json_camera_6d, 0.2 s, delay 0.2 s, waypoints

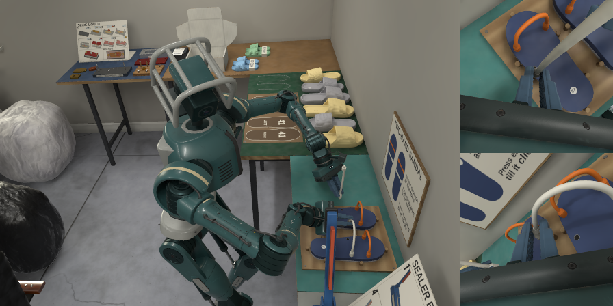R 412 235 1287, 94 15 29, -5 95 -31, 11. L 406 148 1392, 44 89 13, -80 45 -38, 11. Base. Camera 1088, -9 -80 -60
{"right": {"position": [0.412, 0.235, 1.287], "rotation": [0.323, -0.277, -0.905, -0.052, 0.950, -0.309], "gripper": 0.011}, "left": {"position": [0.406, 0.148, 1.392], "rotation": [0.399, -0.066, -0.915, -0.805, 0.452, -0.384], "gripper": 0.011}, "base": [0.000, 0.000, 0.000]}

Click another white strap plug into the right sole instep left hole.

{"right": {"position": [0.409, 0.268, 1.286], "rotation": [0.335, -0.670, -0.663, -0.097, 0.675, -0.731], "gripper": 0.000}, "left": {"position": [0.406, 0.152, 1.394], "rotation": [0.462, -0.135, -0.876, -0.773, 0.423, -0.473], "gripper": 0.000}, "base": [0.000, 0.000, 0.000]}
